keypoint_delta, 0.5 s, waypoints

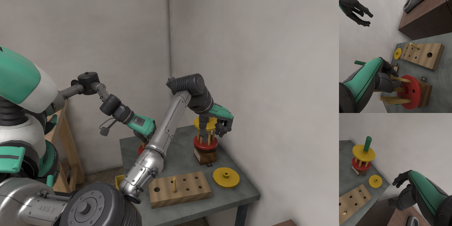R 118 385 548, 1 100 0, 84 -1 54, 41, tips 15 19 125, 23 74 126, 6 75 125, -10 40 66, -21 39 59. L -99 518 699, 18 94 29, -93 7 35, 1, tips 15 -35 125, 16 -58 126, 7 -44 70, -10 -40 64, -21 -39 58. Base. Camera 687, -2 48 88, 100 4 0

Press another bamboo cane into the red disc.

R501500501504500501496501497t500500500i500500500m500500500r500500500l500500499 L499471502490500503507499496t500506500i499493500m499500505r500500502l500500501 B500500500
